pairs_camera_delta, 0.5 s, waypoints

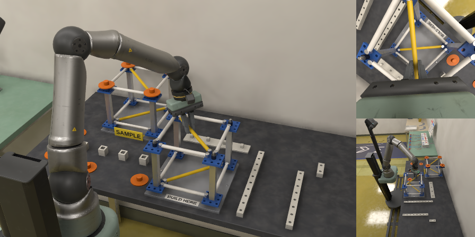R 41 35 1479, 20 88 43, -90 33 -27, 11. Base. Camera 1032, -2 -84 -54

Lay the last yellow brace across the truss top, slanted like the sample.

position x=+0 y=+0 z=+0 grip=+12 | base forward=+0 left=+0 turn_left=+0.0
